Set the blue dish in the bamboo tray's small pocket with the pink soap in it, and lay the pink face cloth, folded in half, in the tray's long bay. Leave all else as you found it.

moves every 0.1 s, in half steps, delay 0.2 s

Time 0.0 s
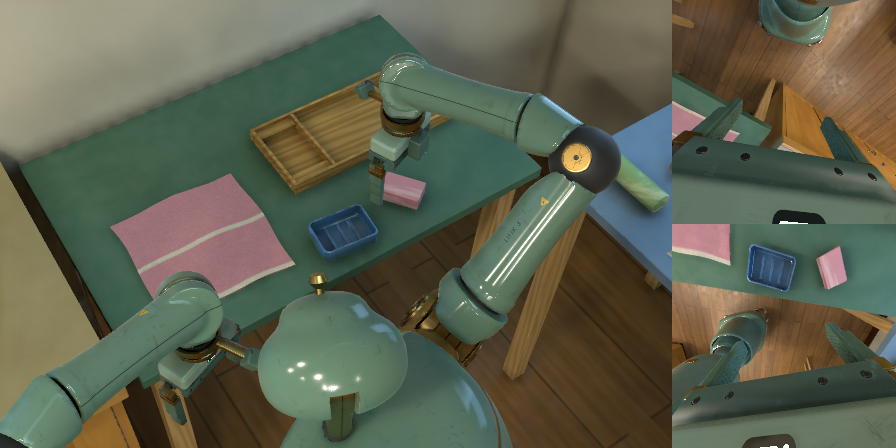C552 R528775487500600500557500582110e586712442 L457785395500600500442500418110e416720337

hold
B501498498
B504492495
R501500502 L501500502 B508485489
B512477483
B515470478
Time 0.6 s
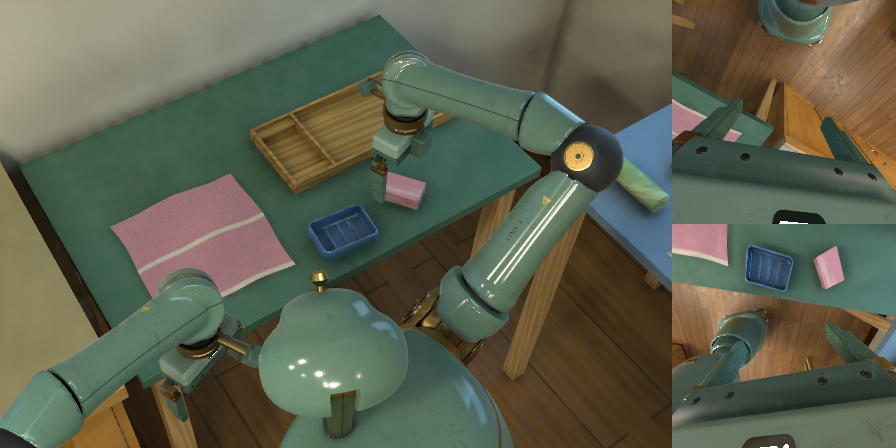C552 R530774489500600500558500582110e587712443 L458785398500600500441500419110e416720339

B518463474
B521457469
B523453466
B525449464
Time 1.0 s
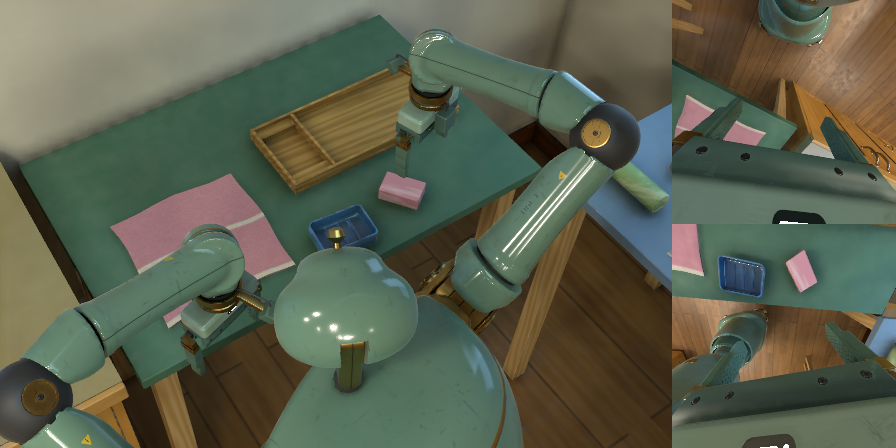C552 R543774504500600500563500577110e595712452 L464785418500600500436500423110e418720359

B527446461
B527445460
B527444460
B526445461
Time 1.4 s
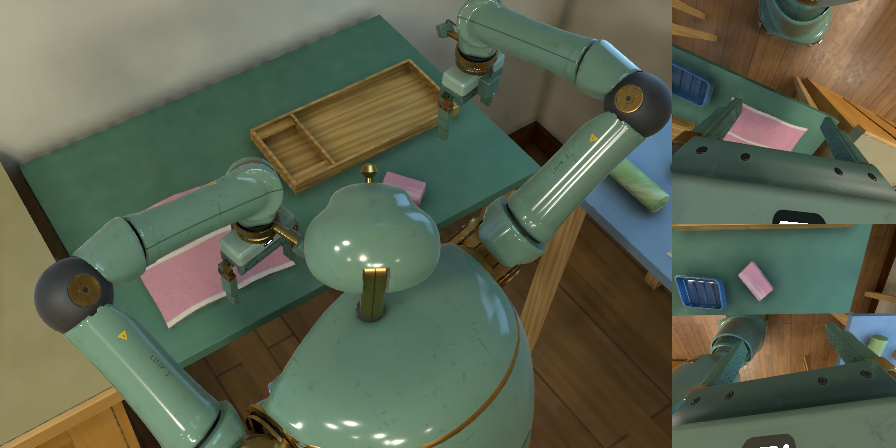C552 R564775525500600500571500570110e610712468 L476785448500600500428500431110e425720393

L502498499 B524449464
B523452466
B522457469
B519463473
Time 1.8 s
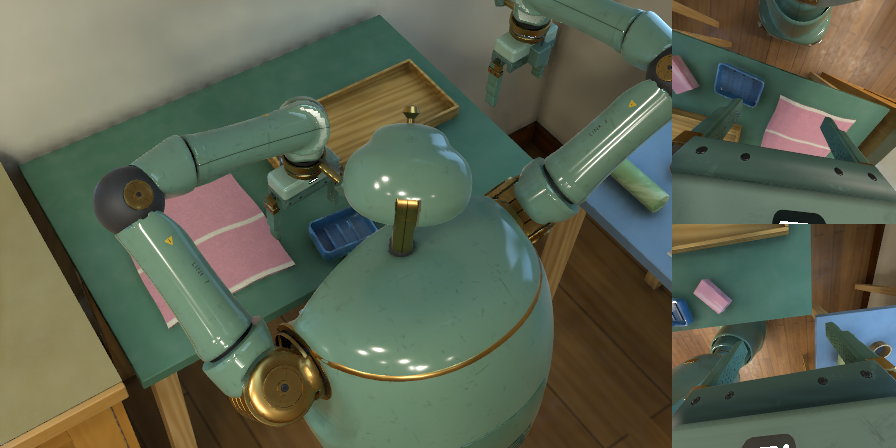C552 R588775544500600500579500562110e628713482 L493785477500600500421500439110e436720430

B515469478
B512476483
B509484488
B504492494
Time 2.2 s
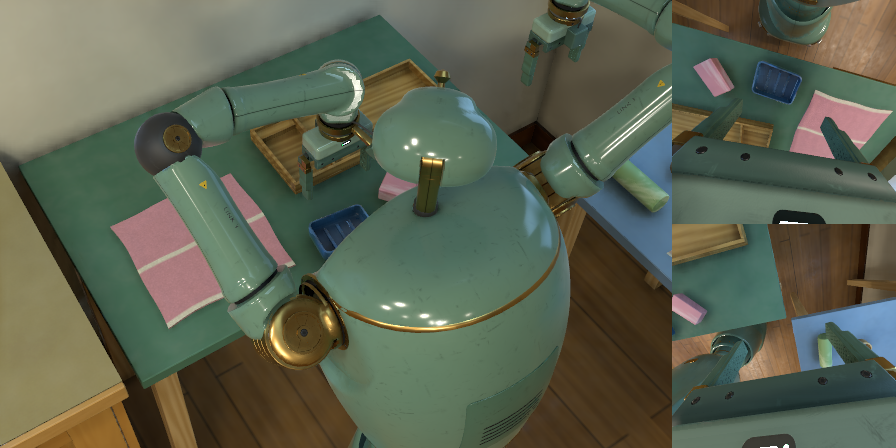C552 R606775556500600500583500556110e642713491 L506785496500600500416500445110e446720454

hold
hold
hold
hold
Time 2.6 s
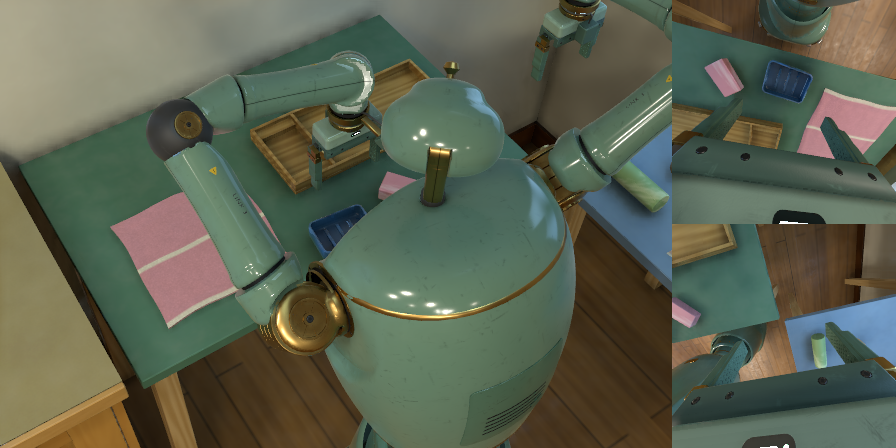C552 R610775558500600500584500554110e646713494 L509785500500600500416500446110e449720461

hold
hold
R496506498501498502500 L492502495500504500500
R494518499501494506500e526528507 L482506495500510500494
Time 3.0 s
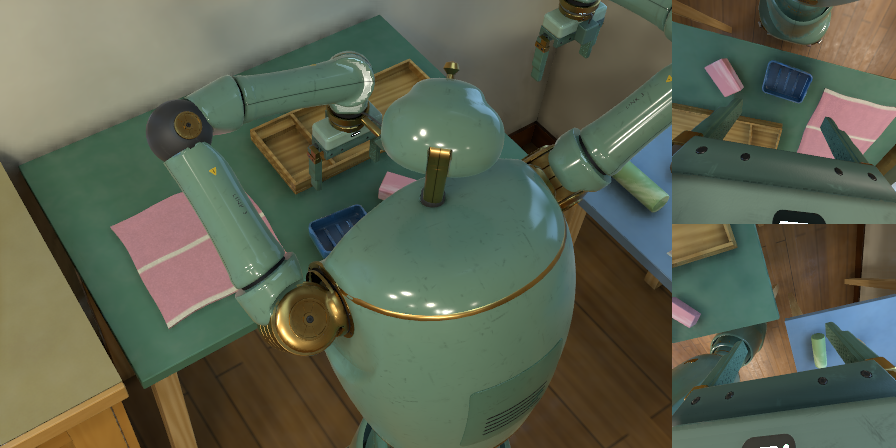C552 R610775558500600500584500554110e646712494 L509785500500600500416500446110e449720461

R490536499503490512500e549558514 L464510492500518500500
R484552501504484518500e559580519 L449514490500526500489
R476566499505478523500e557588519 L436520484500532500500
R470572497504476526500e547584515 L426522483500536500494
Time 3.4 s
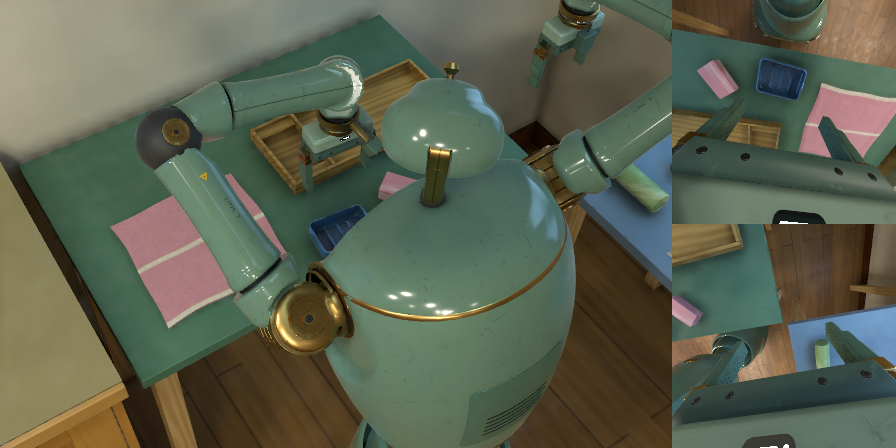C552 R608780557493600502581505559110e651718495 L503787498500600500411500455098e445722460

R465572493503474524500e536574515 L422524481500540500500
R460564489503472520500 L422524481498540501493
R452558488502472515500 L420524482499540503500
R444550486502472511500 L420524482499540503494
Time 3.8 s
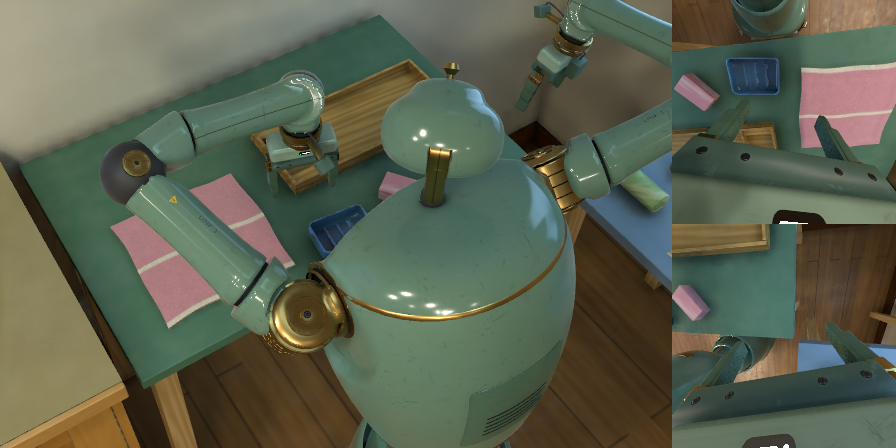C552 R601796556474597501565517574110e662739500 L486792494501600500401501484085e429735450

R434538482502472503500 L423524482500540500500
R425530478502472496500 L420524482500540500494
R417520477505472490500 L420524482498540501500
R413514474506472487497e463616610 L423524482499538503493
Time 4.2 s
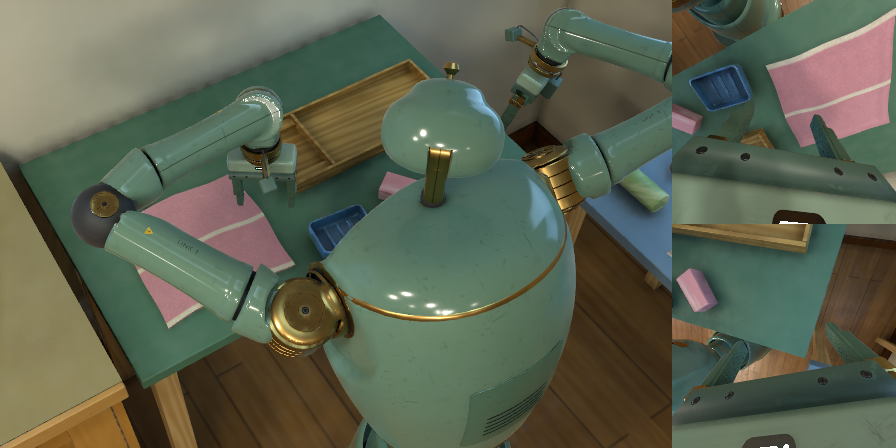C552 R589805553470595497550518585110e662745507 L472797491501600500400501510073e421743442

R418508474507476489500 L429522485501534502500
R422504478510480489500 L437520485501532502500
R424504477510478489500 L439518486500530500494
R414504469510474489500 L431520484498534501500
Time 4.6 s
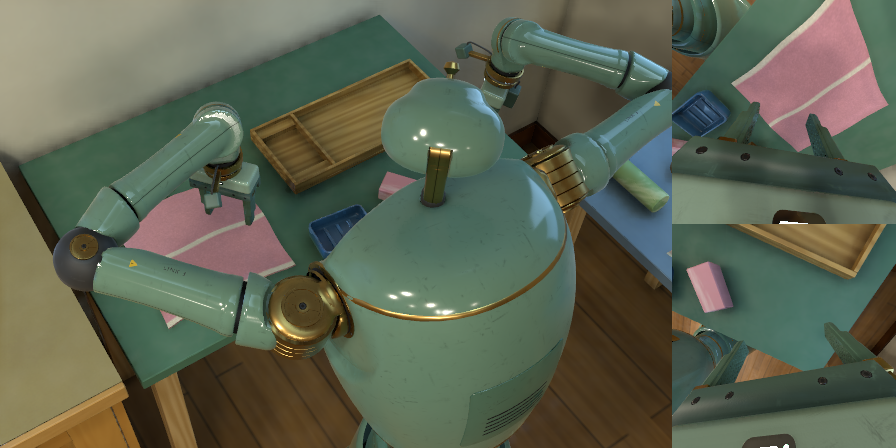C552 R570808547480598496534511594107e649775533 L455802487500600500408500538066e414754428

R412504458509472487500 L424522484501538502493
R412504449507470489500e387490568 L422524481501540502500
R417504446506470491500e390474555 L422524481500538500494
R419504442505470492500e391476545 L423524482500538500500
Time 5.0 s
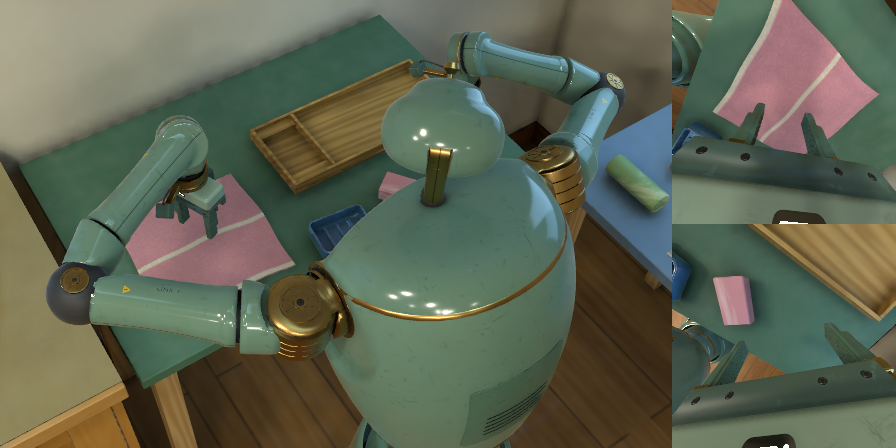C552 R554809540488599499517503598107e630784547 L441806484500600500419500559053e413760420

R419504435503470493497e382476534 L426522483501538502495
R421506431500470496507 L434520485501534502500
R424506427500470496500 L447516486501528502500
R426506426500470496500 L464512492500520500500
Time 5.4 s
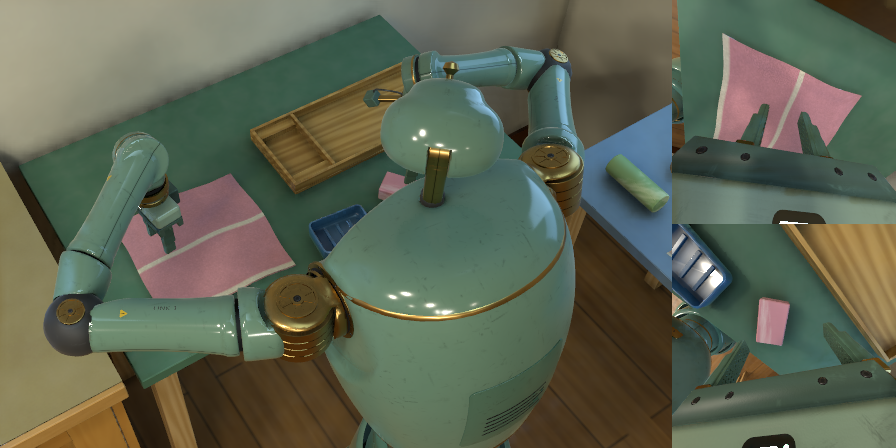C552 R537810527494600501495499600104e605778556 L425811480501600500438500578042e412766411

R424506425500470496500e378502489 L478506495501512502500
R424506425498470497500e380508478
R428506427499470498503e389508470 L499498498500500500503
R437506438499474498500e408496470
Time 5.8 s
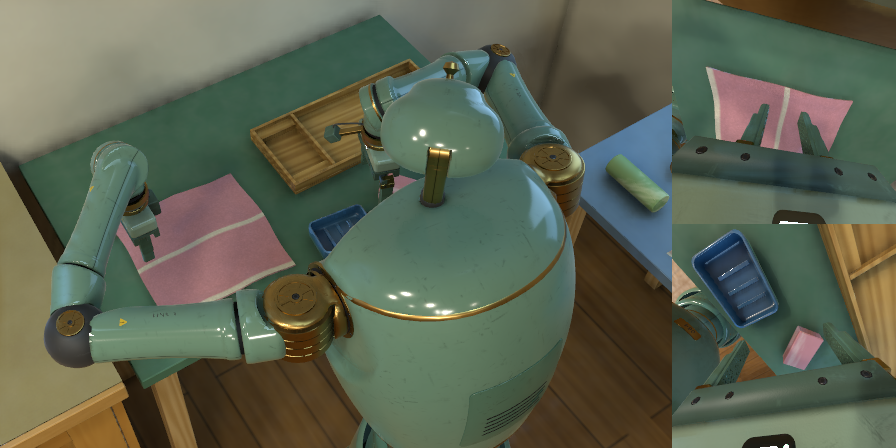C552 R521811512498600500473499596104e579776557 L418814479500600500449500586042e412768408

R449504449499480498495e431488473 L502498499500500500500
R466502465499488498500 L502500499501500502496
R482500478498492501500
R492500491 L503498501500500500500
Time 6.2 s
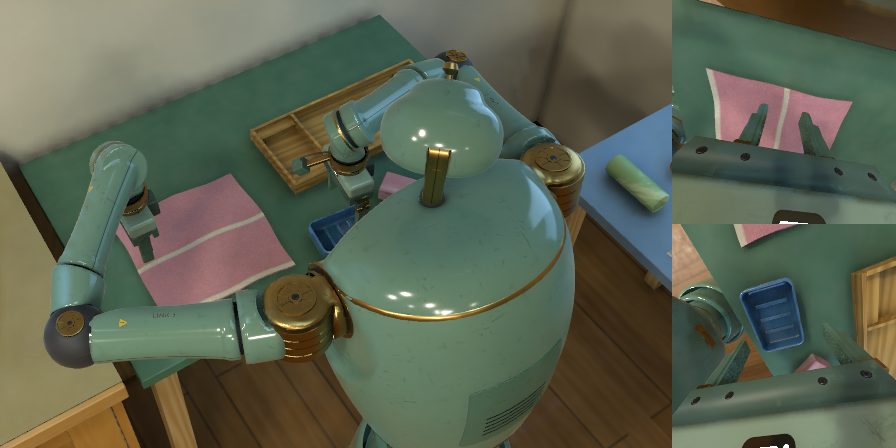C552 R509812499500600501457499590102e559775550 L418814479500600500449500586045e412769408

L501498502
hold
hold
hold
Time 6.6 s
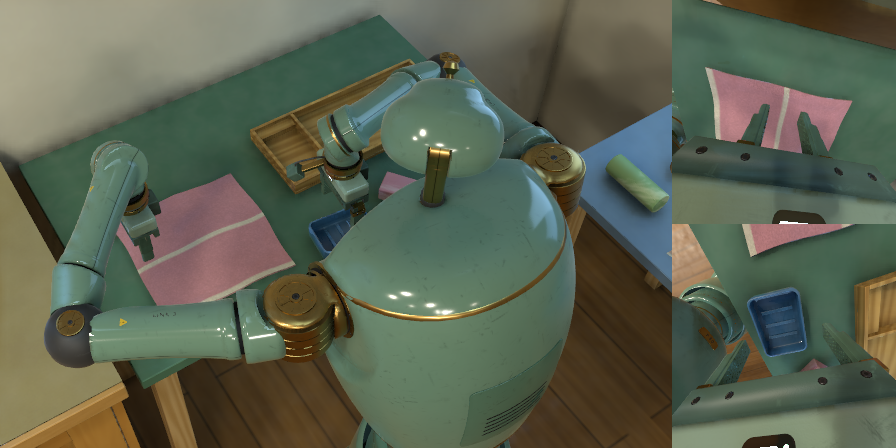C552 R507813498500600500454500589102e555774549 L418814479500600500449500586041e412768408

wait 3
L502498499
hold
hold
R502506499 L502498499
R502514496
R504524495
R504534495
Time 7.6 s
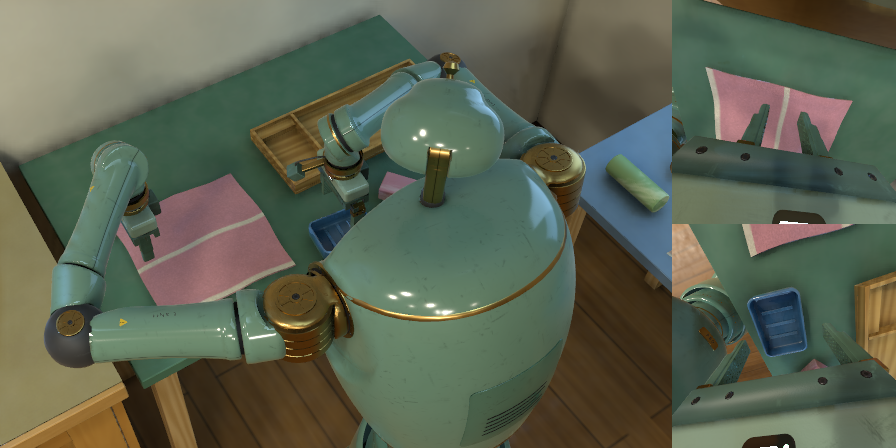C552 R507813498500600500455500589102e556775549 L418814479500600500449500586041e412768408

R504540495
R504540495
R504530495
R504518495
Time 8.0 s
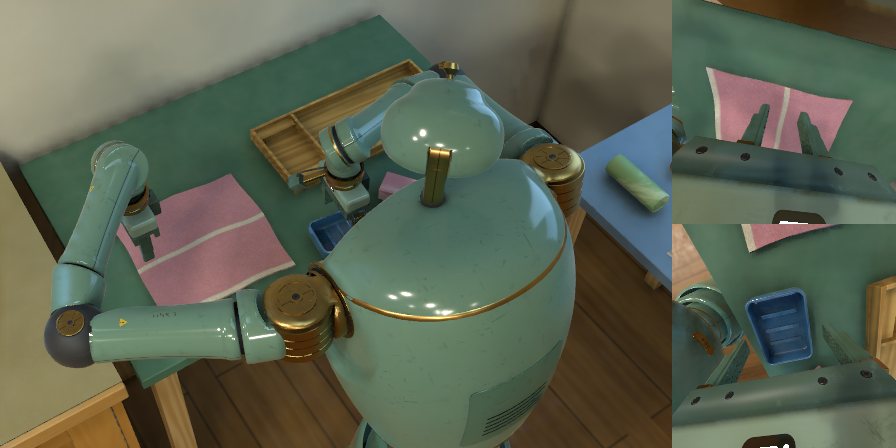C552 R508820497500600500455500589102e556781548 L418814479500600500449500586041e412768408

Re501514497
R502502499
hold
R500500500499502498460
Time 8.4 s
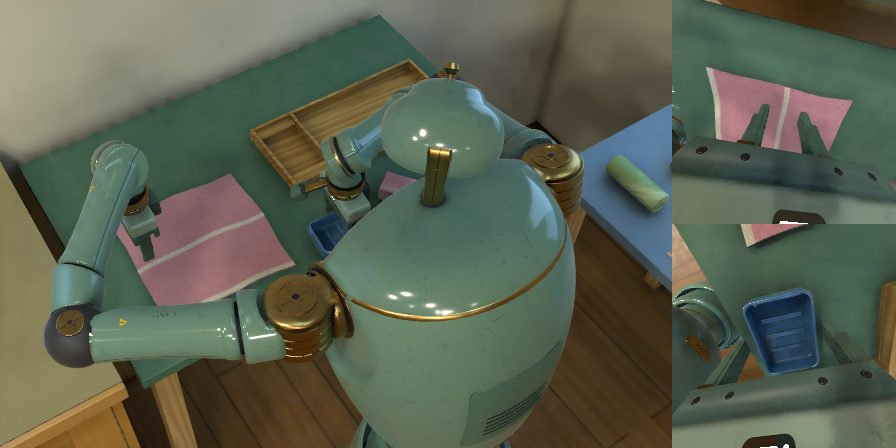C552 R509824496500600500455500589102e557786548 L418814479500600500449500586041e412768408

R500498500499502498460
R500498500500500500460
R502498499501500502460
R502498499500500500490
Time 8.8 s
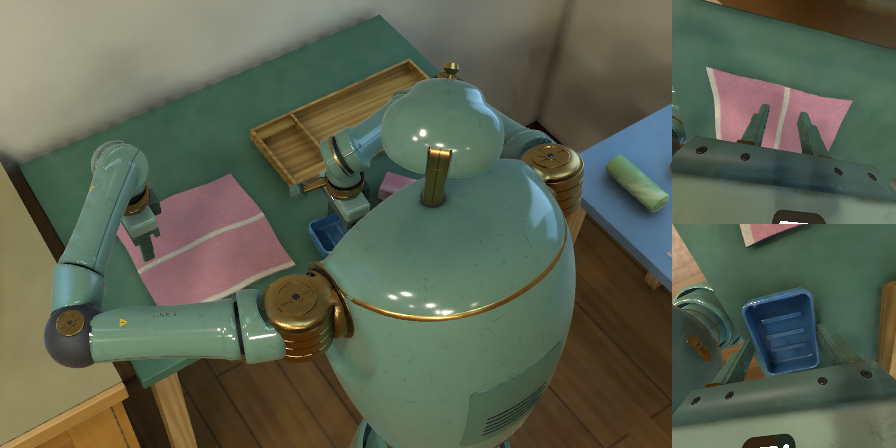C552 R509824496501600500455501590082e557786548 L418814479500600500449500586041e412768408

R502490499500500500490
R500478500500500500490
R499462498
R501452497
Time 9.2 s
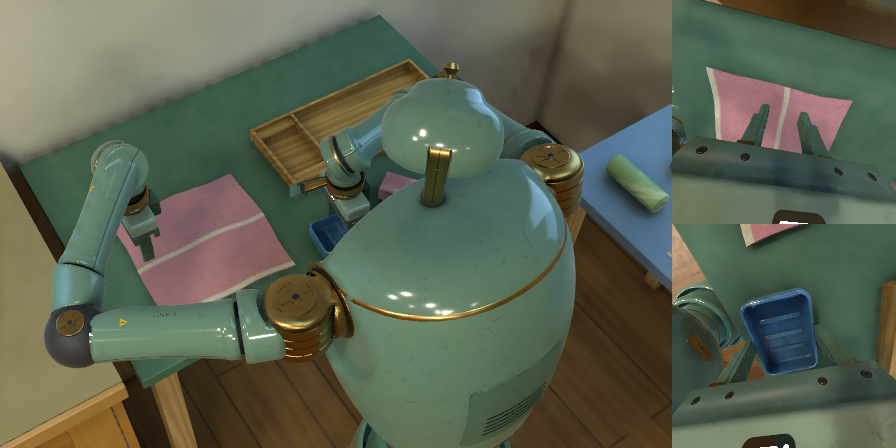C552 R509824496500600500455501589082e557785548 L418814479500600500449500586041e412768408

R502456499
R502470499
R500484500e497494499
hold
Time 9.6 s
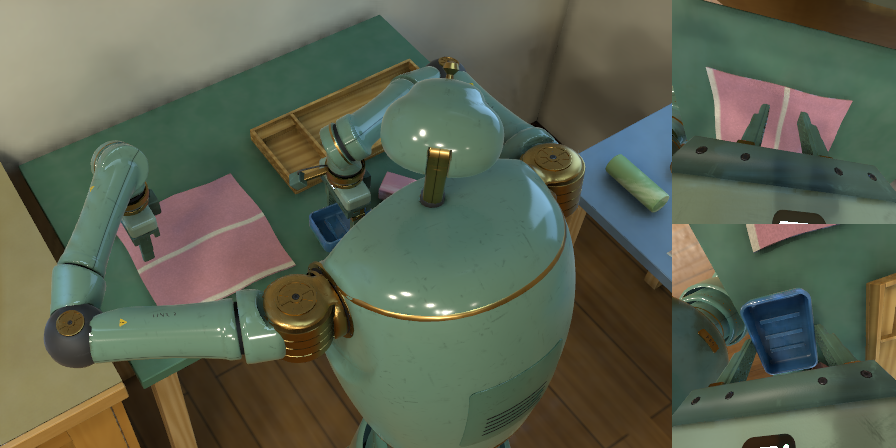C552 R509815496500600500455500589082e556775549 L418814479500600500449500586041e412768408

hold
hold
R499498503500496500500
R496498509500490500500
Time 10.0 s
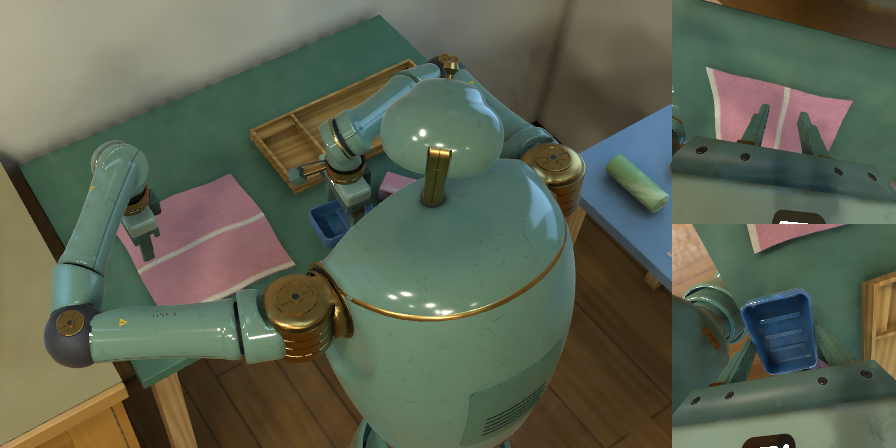C552 R508814496500600500455501589082e555776549 L418814479500600500449500586041e412768408

R493496519500484500500
R488496526502476499500
R483496534502468499500e508502505
R481494541500464500500e510500505
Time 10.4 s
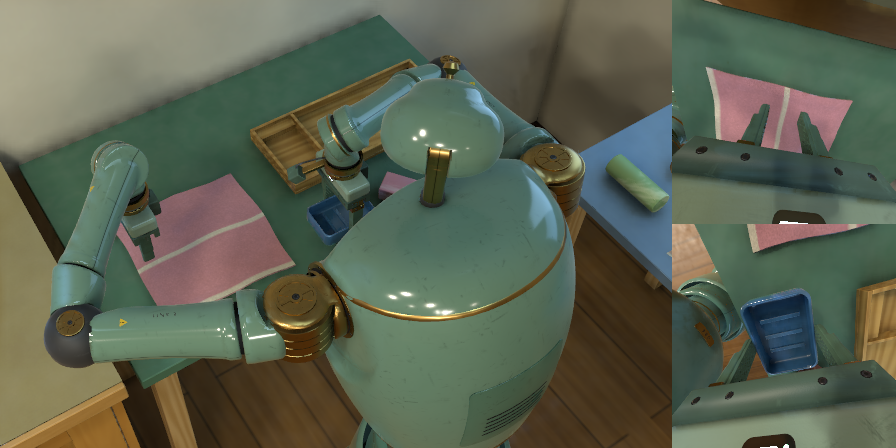C552 R507814499500600500448501585082e556777549 L418814479500600500449500586041e412768408

R482492542500464500500e511494507
R482494542500462500500e510496505
R481494541502462499500e508494505
R481494541502462499500e504498502
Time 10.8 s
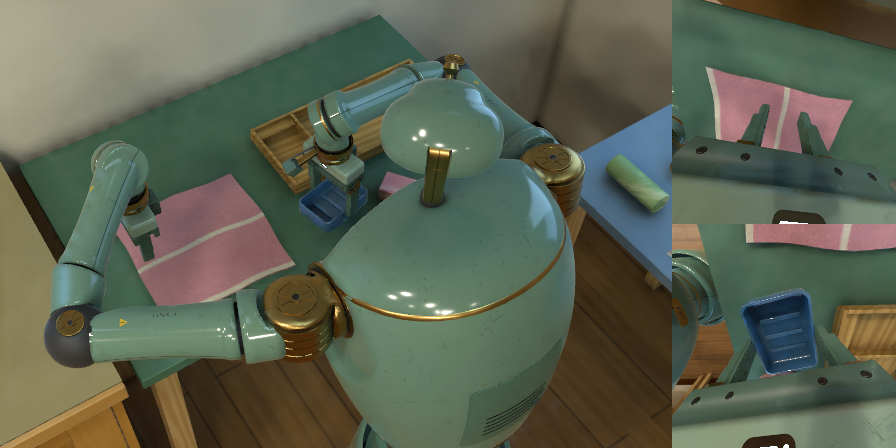C552 R503813507500600500427501569082e558777550 L418814479500600500449500586041e412768408

R481494541500462500500e503502501
R480496543500462500500e504500502
R482496542500462500500e503498501
R482496542502462499500e500496500
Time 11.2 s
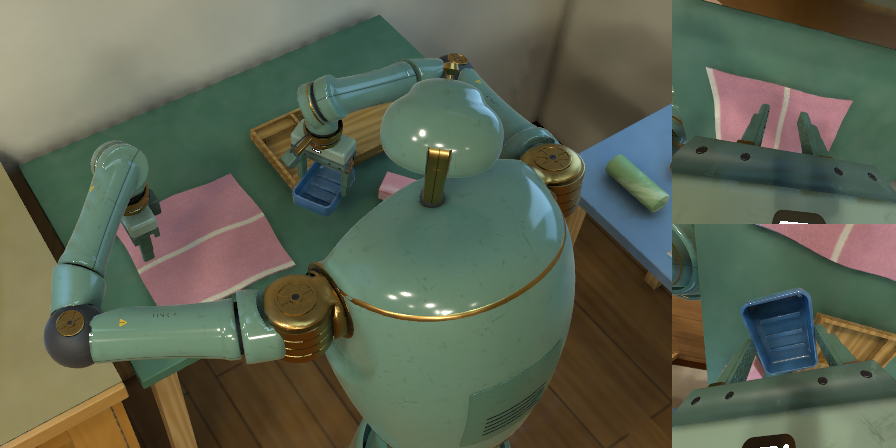C552 R499812516500600500411501545082e559777550 L418814479500600500449500586041e412768408

R481496541502462499500e496502498
R481498541500462500500e496504498
R480500543500462500500e496504498
R482500542500462500500e493506497
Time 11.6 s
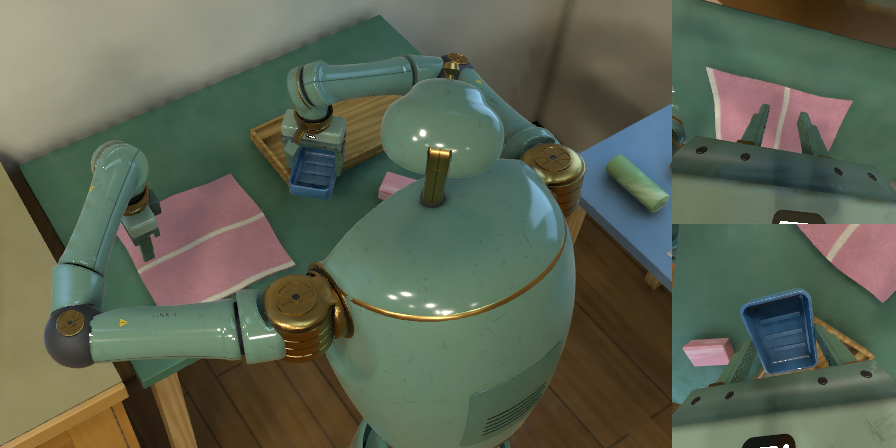C552 R494812525501600500402501519082e559777550 L418814479500600500449500586041e412768408

R481500541500462500500e491502496
R479500542502462499500e490504495
R480500543502462499500e489506493
R481500541500462500500e489502493
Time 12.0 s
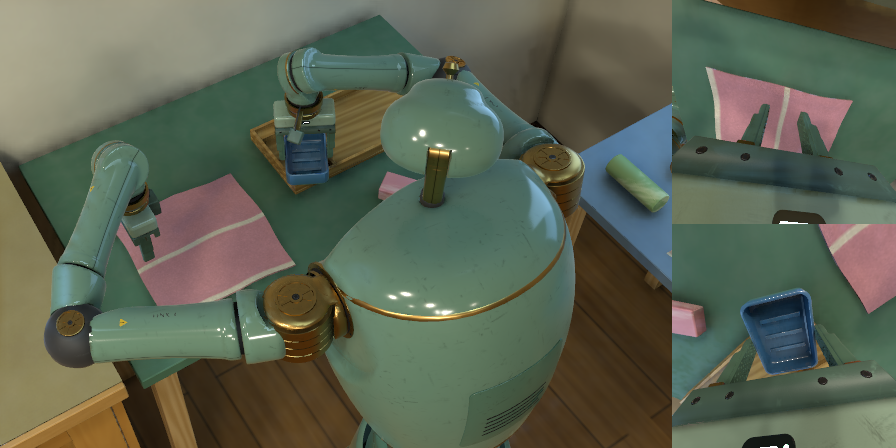C552 R490813535501600500400501491082e558778550 L418814479500600500449500586041e412769408

R481500541500462500500e487504491
R481500541500462500500e485504491
R483502537500466500500e486500492
R487500532503472501500e489500493
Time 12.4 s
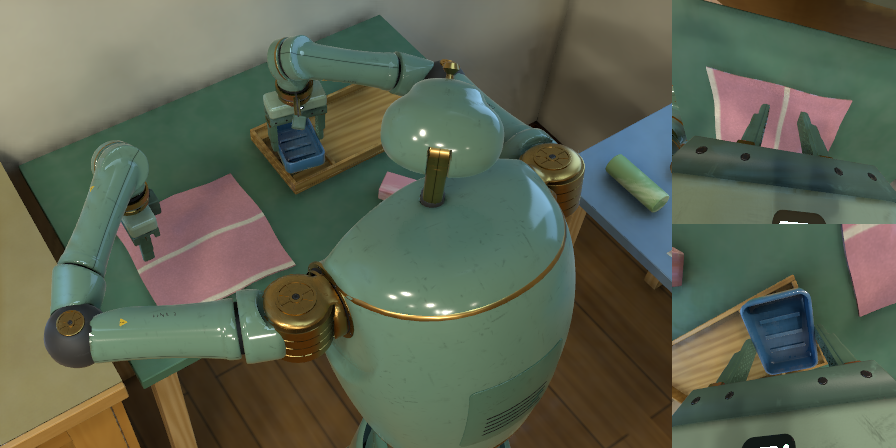C552 R485814544501600500407501463082e555778548 L418813479500600500449500586041e412768408

R489498521503480501500e491502494
R493498511500488500500
hold
hold
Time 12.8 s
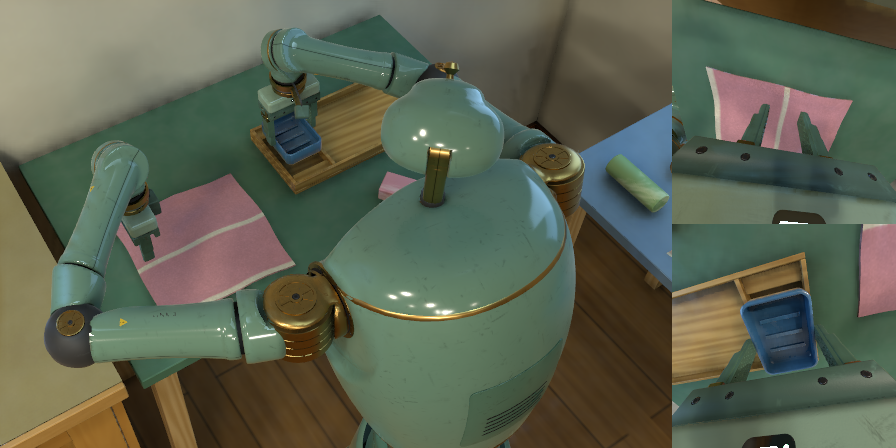C552 R483814549500600500415501447082e552779546 L418814479500600500449500586041e412768408

hold
hold
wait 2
R502496499
hold
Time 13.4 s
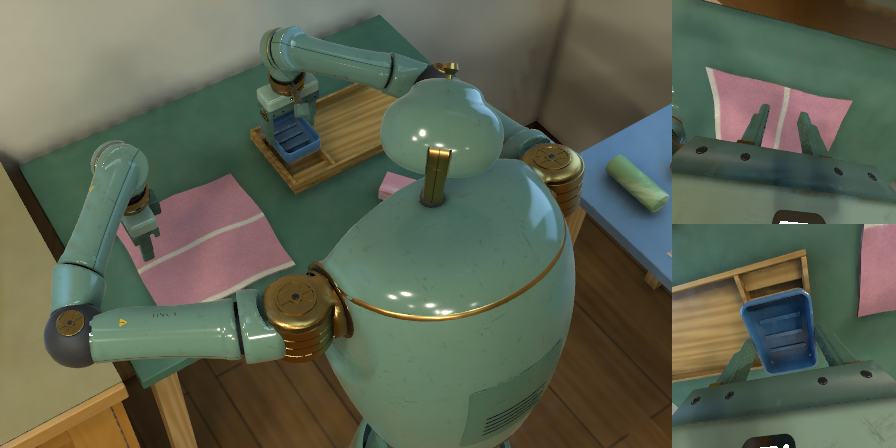C552 R482814550500600500416500446082e551779546 L418814479500600500449500586041e412768408

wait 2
R503500498
R505502497500498500500
R506504494
R505508492
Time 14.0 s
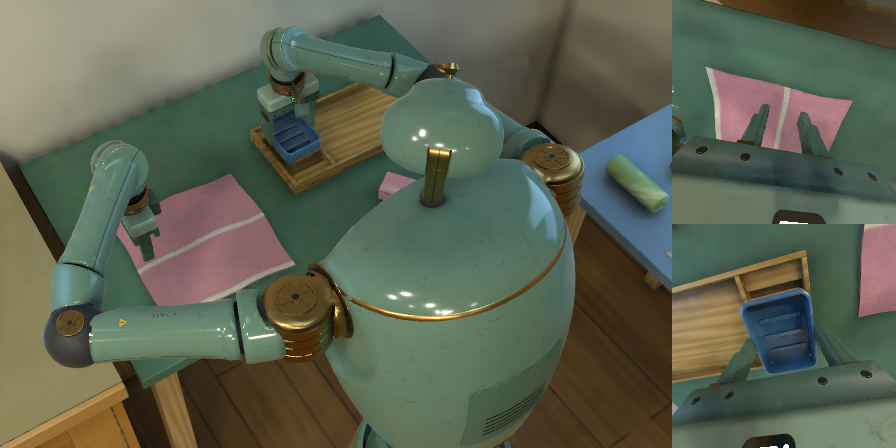C552 R483814550500600500416500446082e552779546 L418814479500600500449500586041e412768408

R503516493
R501524497
R502530499
R502528499
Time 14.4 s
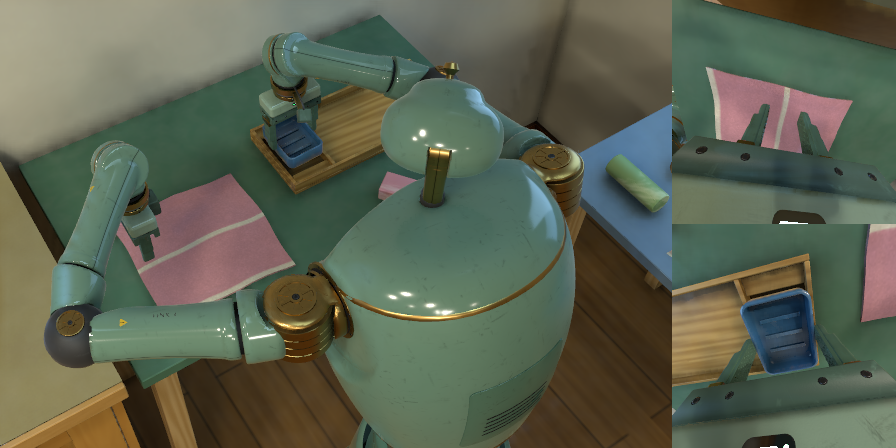C552 R483817549501600500416500446082e553781546 L418814479500600500449500586041e412768408

R502522499
R499516498501500502515
hold
hold
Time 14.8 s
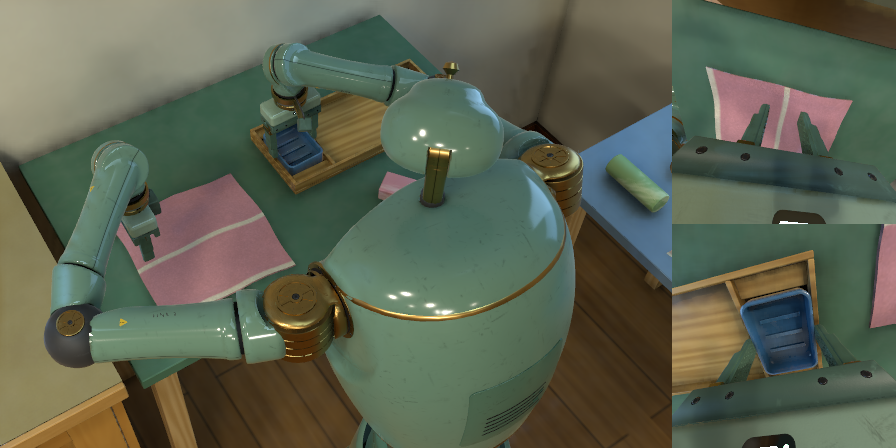C552 R483823549500600500416500446082e553785546 L418813479500600500449500586041e412768408

hold
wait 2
R502490499
R502476499500500500504
R506458499500502500500
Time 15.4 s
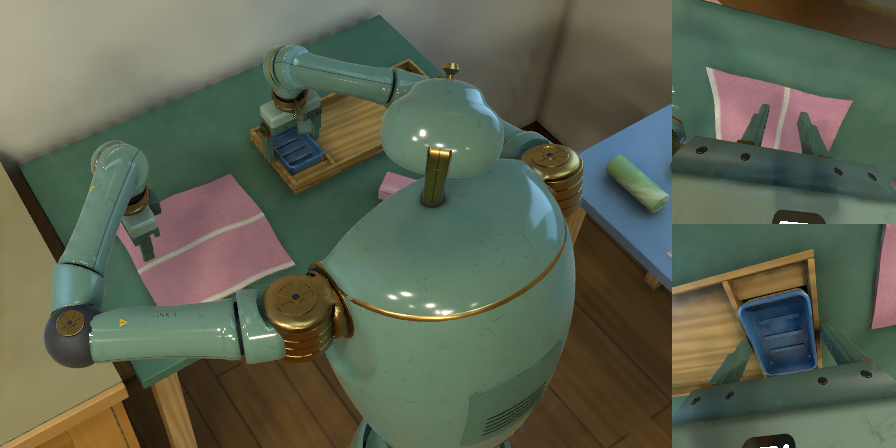C552 R483824549500600500416500446097e553786545 L418814479500600500449500586041e412768408

R511448495500506500500
R528456487500514500500
R546474479500522500500
R562488471500530500500
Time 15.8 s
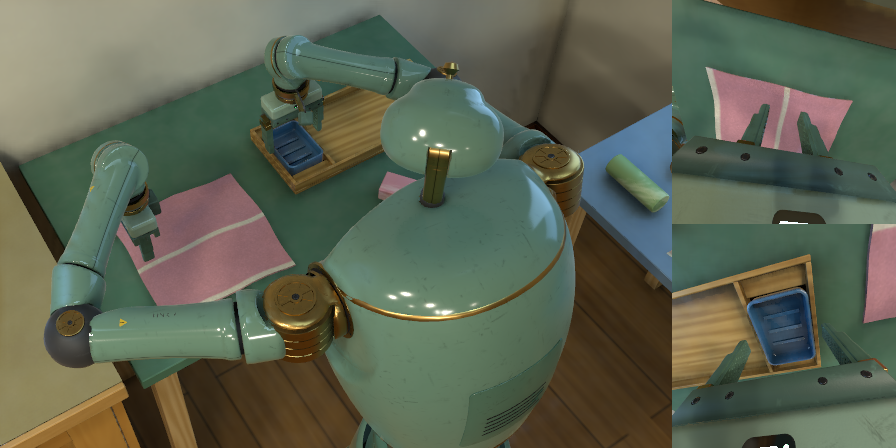C552 R484816548500600501415500447101e554781547 L418814479500600500449500586041e412768408

R570498468498534501504
R573500466497538499500e567490524
R575502465497538499500
R575500465499538498500
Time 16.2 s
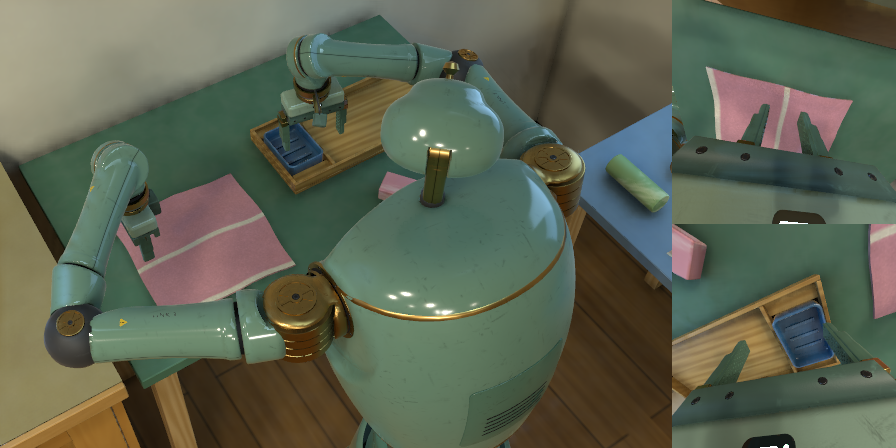C552 R496813543499600501406500465105e565776553 L418814479500600500449500586041e412768408

R575500465500536500500
R576500467498538501500
R576502467497538499503
R573500466497538499500
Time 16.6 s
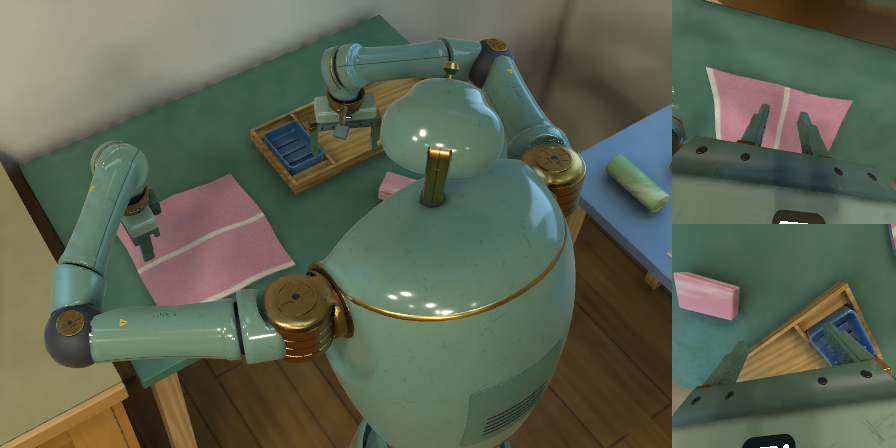C552 R511813536500600501400500491105e579772557 L418814479500600500449500586041e412768408

R572500464497536499494
R569500466499534498500
R566500470500532500500e553492498
R549500476500524500500e538496497
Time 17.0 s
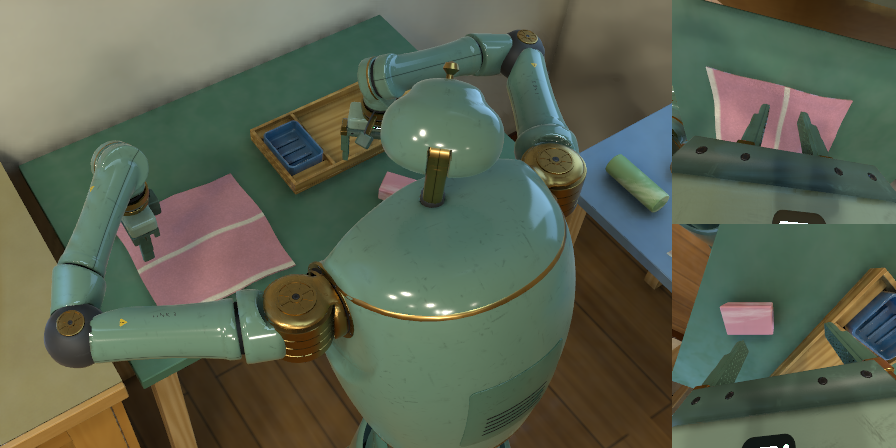C552 R526813530499600501402499518104e592768558 L418814479500600500449500586041e412768408

R531500485497516499500
R514500492
R505500497
hold
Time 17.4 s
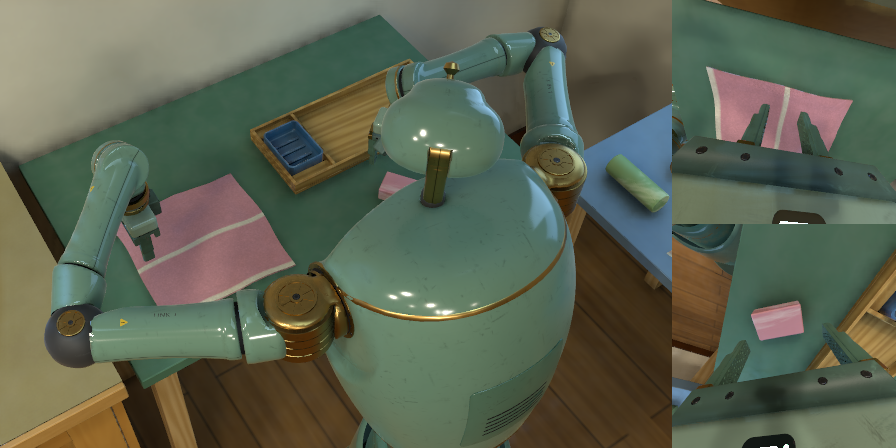C552 R537813525500600500407499536102e601766558 L418813479500600500449500586041e412768408

hold
R502504499
R502512499
R502526496
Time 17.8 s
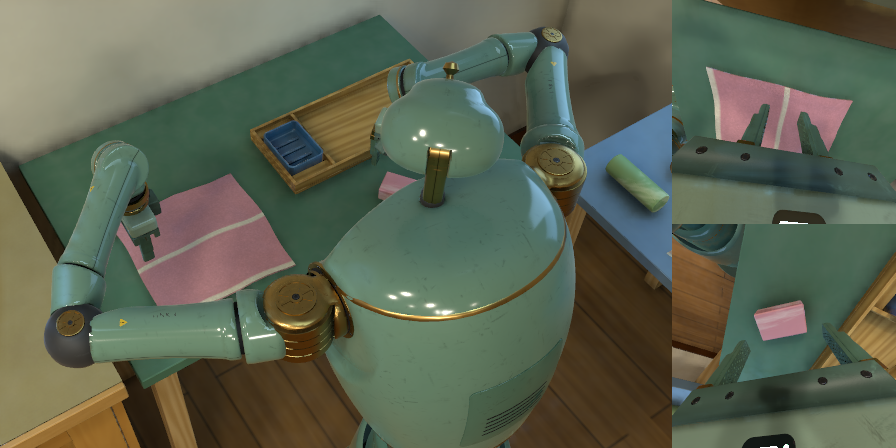C552 R537813525500600500407500536102e601766558 L418814479500600500449500586041e412768408

R502538496
R502542496
R502540496500502500500
R502530496
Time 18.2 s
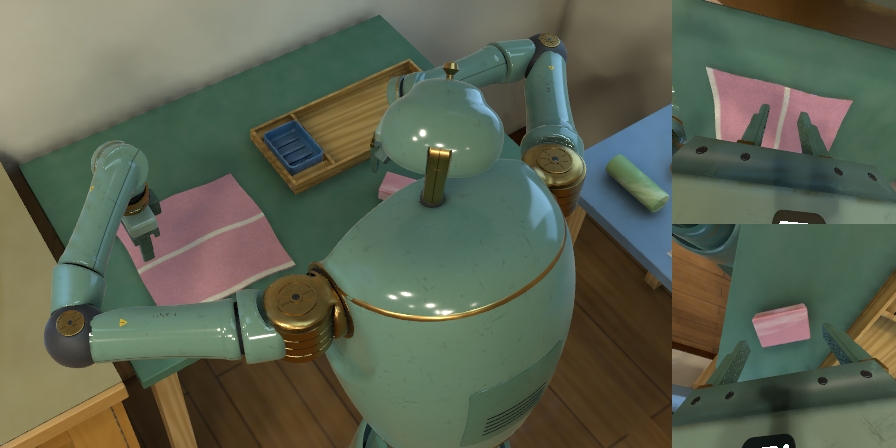C552 R537819524500600500407500536102e601770558 L418814479500600500449500586041e412768408

R502520496
hold
hold
hold
